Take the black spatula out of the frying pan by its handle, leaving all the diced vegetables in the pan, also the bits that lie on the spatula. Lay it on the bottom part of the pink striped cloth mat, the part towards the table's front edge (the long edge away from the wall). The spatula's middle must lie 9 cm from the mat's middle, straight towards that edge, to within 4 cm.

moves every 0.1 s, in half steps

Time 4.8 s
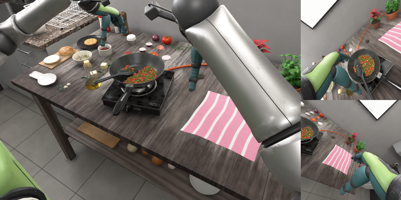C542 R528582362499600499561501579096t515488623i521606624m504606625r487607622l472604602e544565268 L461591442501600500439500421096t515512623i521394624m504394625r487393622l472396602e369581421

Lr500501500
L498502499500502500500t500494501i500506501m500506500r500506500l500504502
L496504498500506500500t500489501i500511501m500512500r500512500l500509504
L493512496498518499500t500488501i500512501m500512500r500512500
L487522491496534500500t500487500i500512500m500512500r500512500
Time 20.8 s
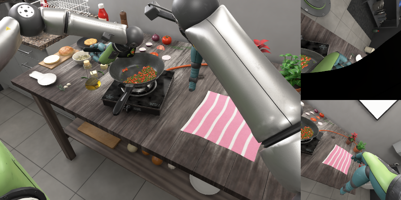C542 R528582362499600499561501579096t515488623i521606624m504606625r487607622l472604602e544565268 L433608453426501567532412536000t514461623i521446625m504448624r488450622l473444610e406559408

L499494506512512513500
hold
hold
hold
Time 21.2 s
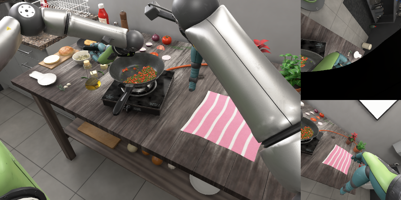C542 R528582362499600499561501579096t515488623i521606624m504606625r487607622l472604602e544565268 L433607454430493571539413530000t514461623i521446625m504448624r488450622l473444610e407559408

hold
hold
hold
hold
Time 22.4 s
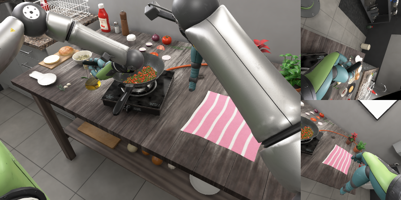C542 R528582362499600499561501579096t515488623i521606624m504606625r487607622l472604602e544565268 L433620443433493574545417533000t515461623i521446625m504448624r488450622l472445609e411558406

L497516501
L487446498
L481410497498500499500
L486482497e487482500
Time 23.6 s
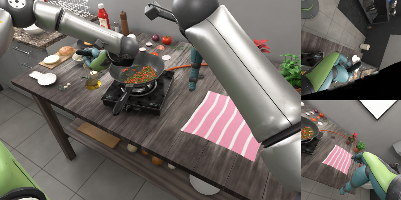C542 R528582362499600499561501579096t515488623i521606624m504606625r487607622l472604602e544565268 L430606442433494574545417534000t514461623i521446625m504448624r488450622l472445609e405551406

Lt501494498m500501500r500501500
hold
L503500499499498497500
L507500499497494492500e504496497
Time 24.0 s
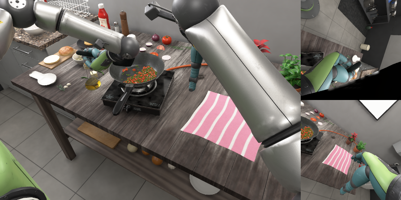C542 R528582362499600499561501579096t515488623i521606624m504606625r487607622l472604602e544565268 L430606442432495573543417535000t515461623i521446625m504448624r488451622l472445609e405551406

L518500500493484479500
L531498500488476462500
L538498499483470453500
L542500497482468451500
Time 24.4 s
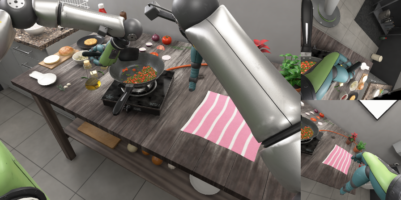C542 R528582362499600499561501579096t515488623i521606624m504606625r487607622l472604602e544565268 L437607441422522558511413548000t515461623i521446625m504449624r488451622l472445609e404552407

L555502485483468453500e503510504
L569502470482470455500e514510498
L584504453482474460500e522514496
L591508443482474460500e528518494
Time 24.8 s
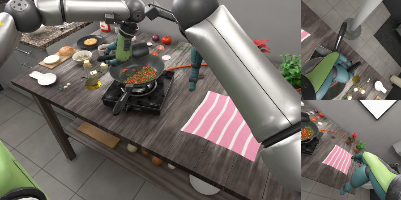C542 R528582362499600499561501579096t515488623i521606624m504606625r487607622l472604602e544565268 L450609434423551539476421557000t515461623i521446625m504449624r488451622l472445609e407555407

L597510437482474460500e526518493
L594510438481474461500e523516494
L595510436481474461500e518516496
L596510434482474460500e512518499
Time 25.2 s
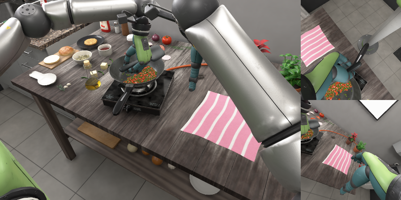C542 R528582362499600499561501579096t515488623i521606624m504606625r487607622l472604602e544565268 L475612418439578513441444558000t515461623i521446625m504449624r488451622l472445609e412559405

L592510437482472460500e505518503
L593512435482472460500e503518504
L595514436482474460500e502520505
L593518435482474460500e502524505
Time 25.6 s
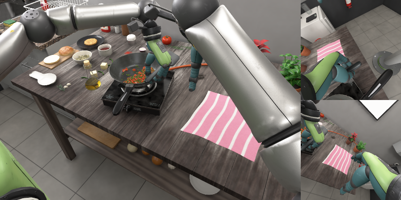C542 R528582362499600499561501579096t515488623i521606624m504606625r487607622l472604602e544565268 L497615404464593491417473549000t515461623i521446625m504449624r488451622l472445609e414563406

L591528439487476464500e507528504
L591538439491478469500e517532497
L591548440494480472500e527534491
L589554444495480475500e532536485
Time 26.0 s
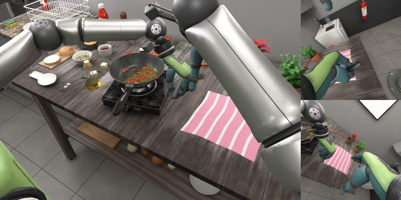C542 R528582362499600499561501579096t515488623i521606624m504606625r487607622l472604602e544565268 L518623391488597480407496535000t515461623i521446625m504449624r488451622l472445609e418570405

L589560444496480476500e537538480
L589560444499480475500e539540475
L587560443499480475500e542542470
L586560445498480477500e545558464
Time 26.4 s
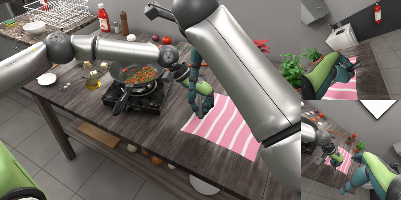C542 R528582362499600499561501579096t515488623i521606624m504606625r487607622l472604602e544565268 L538636380508597477403513521000t515461623i521446625m504449624r488451622l472445609e427579399

L579564450499484479500e541576463
L567568455500486482500e536586460
L554574464501488485500e528588458
L544578471501490489500e524588452
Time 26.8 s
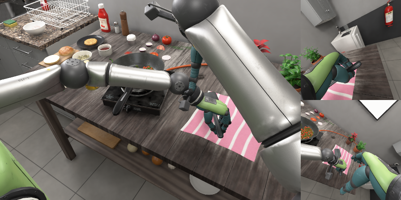C542 R528582362499600499561501579096t515488623i521606624m504606625r487607622l472604602e544565268 L552650372521595477403524510000t515461623i521446625m504449624r488451622l472445609e435596391

L536576478502492492500
L530568481502494492500
L521546486
L511524492502498496500
